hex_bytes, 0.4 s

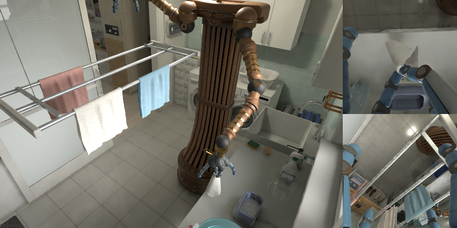R -320 254 1718, 0 100 0, 79 0 -61, 195, tips 0 -110 179, 109 0 179, 0 109 179, -109 0 179. L 301 1135 966, 0 100 0, -9 0 100, 0, tips 0 11 180, 115 0 177, 0 -7 180, -116 0 177. Camera 2177, 0 56 83, 100 0 0

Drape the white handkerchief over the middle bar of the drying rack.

8048057FE80080080000080080080080080080080080080080080080089986546A76587D761FFF800800800800800800800800800800800800
